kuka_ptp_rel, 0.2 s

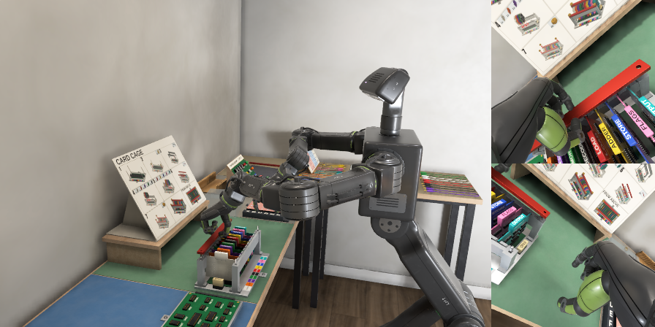R joints 85 21 -92 120 -132 94 -82, 424 -4 133, 0 1 -100, 100 0 0, 39, tips 15 10 124, 15 83 125, 7 44 74, -10 40 66, -21 39 59. L joints 88 55 -98 106 57 -59 57, 537 235 112, -3 0 -100, -100 7 3, 6, tips 19 -31 107, 18 -61 108, 6 -44 65, -9 -40 58, -19 -35 60. Torso joints 406. Base. Camera 105 1438 702, 26 -93 -26, -96 -27 2

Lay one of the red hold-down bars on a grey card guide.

R: GRIP(38.3)
L: PTP_REL {A1 -0.31, A2 -0.17, A3 -0.05, A4 -0.26, A5 -0.27, A6 0.25, A7 0.09}
L: GRIP(0.0)
